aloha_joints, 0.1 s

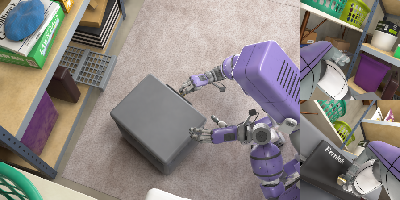R joints 12 28 11 56 10 73 24, 338 -450 297, 87 0 -49, 49 3 87, 0, tips 14 37 125, 20 51 124, 3 52 124, -10 43 56. L joints 68 11 -86 137 -42 -81 108, 399 -170 586, 35 -80 -48, -93 -22 -30, 96, tips 15 12 123, 21 -106 124, 4 -106 125, -13 -107 122. Torso joints 22. Camera 722 249 1902, -12 -42 -90, -91 41 -7
[1.192, 0.186, -1.494, 2.390, -0.736, -1.408, 1.890, 1.00, 0.015, 0.012, 0.123, 0.021, -0.106, 0.124, 0.004, -0.106, 0.125, -0.013, -0.107, 0.122, 0.211, 0.492, 0.184, 0.972, 0.179, 1.278, 0.415, 0.00, 0.014, 0.037, 0.125, 0.020, 0.051, 0.124, 0.003, 0.052, 0.124, -0.010, 0.043, 0.056, 0.022]

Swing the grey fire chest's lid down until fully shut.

[1.191, 0.186, -1.495, 2.390, -0.737, -1.408, 1.890, 1.00, 0.015, 0.012, 0.123, 0.021, -0.106, 0.124, 0.004, -0.106, 0.125, -0.013, -0.107, 0.122, 0.227, 0.496, 0.172, 0.935, 0.176, 1.285, 0.427, 0.00, 0.018, 0.075, 0.105, 0.019, 0.037, 0.117, 0.005, 0.039, 0.117, -0.010, 0.043, 0.056, 0.022]
